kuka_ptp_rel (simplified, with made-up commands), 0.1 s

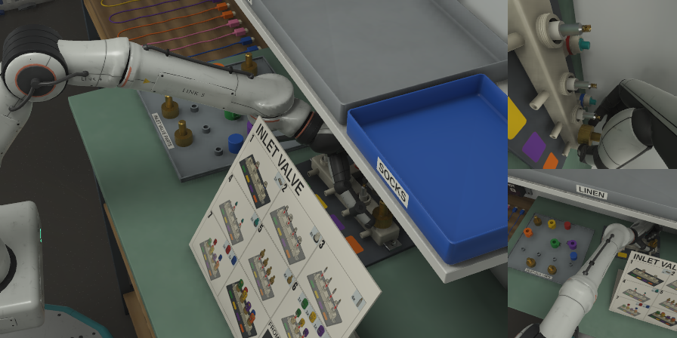R joints 1 31 85 -84 32 20, 837 -158 61, 18 -75 -64, 97 23 2, 20, tips 22 37 177, 22 96 178, 9 61 105, -14 57 93, -30 55 85. Torso joints 320. Base. Camera 407 -1131 1130, 14 72 -68, 98 -22 -3

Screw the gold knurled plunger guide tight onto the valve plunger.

GRIP(16.0)
SET_thumb({thumb_x -0.3, thumb_y -1.0, thumb_z 0.0})
SET_index({index_x 0.1, index_y -2.3, index_z 0.1})
